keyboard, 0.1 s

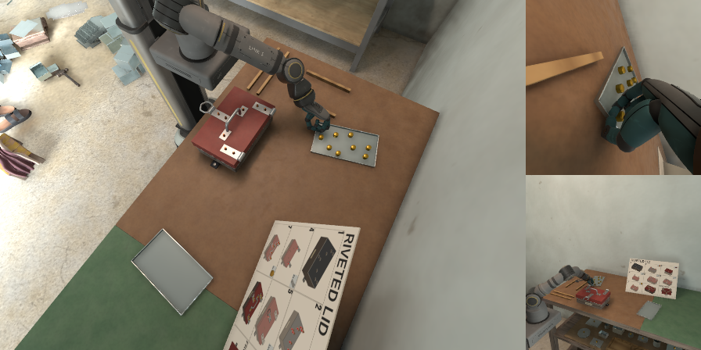R 166 701 411, -3 93 -36, 93 -10 -35, 0, tips 14 33 90, 16 44 91, 6 38 53. Base. Camera 702, -1 94 35, 100 1 0

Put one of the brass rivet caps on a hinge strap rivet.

> a10 w6
